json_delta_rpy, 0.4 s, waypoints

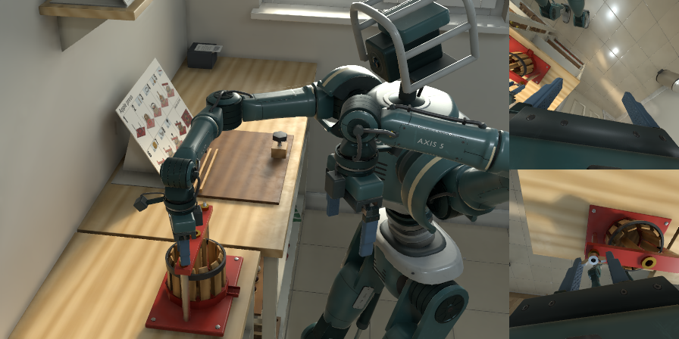R 537 -36 214, 0 2 -100, -13 -99 -2, 43. L 334 320 479, 0 0 -100, 0 100 0, 110. Base. Camera 819 1122 1158, -31 -80 -52, -93 36 1

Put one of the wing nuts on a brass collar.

{"right": {"position": {"x": 0.8, "y": -2.7, "z": 0.0}, "rotation": {"roll": 0.3, "pitch": 0.0, "yaw": 0.4}, "grip": 0.51}, "left": {"position": {"x": 0.0, "y": -0.9, "z": 0.2}}, "base": {"forward": -0.1, "left": -0.1, "turn_left": 0.0}}
